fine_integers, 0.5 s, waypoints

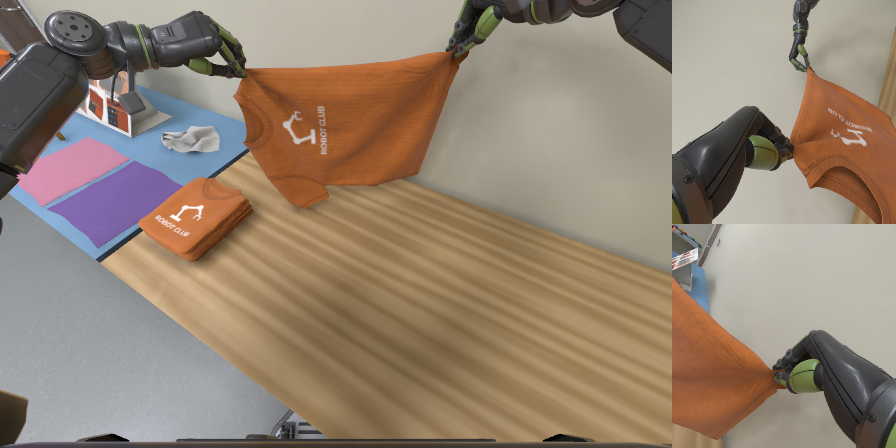R 672 -226 421, 45 19 -87, 79 36 49, 0, tips 16 40 125, 24 51 126, 3 47 125, -13 47 121, -27 49 109. L 654 186 388, 61 -44 -66, -6 80 -60, 0, tips 13 -41 124, 20 -46 124, 3 -49 126, -12 -47 121, -27 -49 109. Base. Head 0 50. Camera 102 0 590, 64 0 -77, 0 -100 0
67208,-22647,42122,15134,23457,5949,0,1599,4007,12504,2417,5083,12589,337,4681,12492,-1285,4713,12140,-2712,4893,10948,65407,18571,38774,-3480,23937,-7647,0,1348,-4079,12435,2049,-4614,12417,269,-4889,12593,-1239,-4693,12148,-2747,-4873,10899,0,0,0,3,8735

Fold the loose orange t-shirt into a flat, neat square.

61399,-22778,36377,15189,24247,5025,0,1856,6883,11188,1884,3358,11834,422,4082,12142,-1282,4795,12191,-2705,4889,10948,59564,18429,33083,-3342,24845,-7386,0,1784,-6704,11234,1963,-3361,11870,467,-3977,12095,-1239,-4686,12148,-2703,-4935,10895,11,9,2,17,8733
